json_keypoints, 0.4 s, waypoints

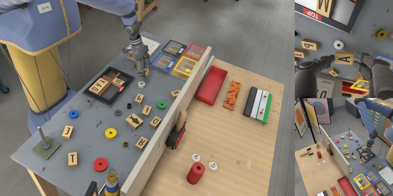R 683 109 90, 30 12 -95, -43 90 -2, 51, tips 0 -37 176, 15 37 178, -15 37 178. Base. Camera 1172 -743 938, -32 60 -73, 82 56 11
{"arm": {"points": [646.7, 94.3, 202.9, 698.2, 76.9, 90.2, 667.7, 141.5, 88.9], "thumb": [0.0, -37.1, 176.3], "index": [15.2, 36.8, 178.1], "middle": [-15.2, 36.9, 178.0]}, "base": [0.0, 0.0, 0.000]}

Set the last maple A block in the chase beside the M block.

{"arm": {"points": [613.6, 69.4, 208.3, 663.3, 61.8, 95.7, 617.0, 93.3, 87.4], "thumb": [0.0, -28.6, 174.3], "index": [15.2, 30.6, 176.4], "middle": [-15.2, 30.1, 176.6]}, "base": [0.0, 0.4, 0.000]}
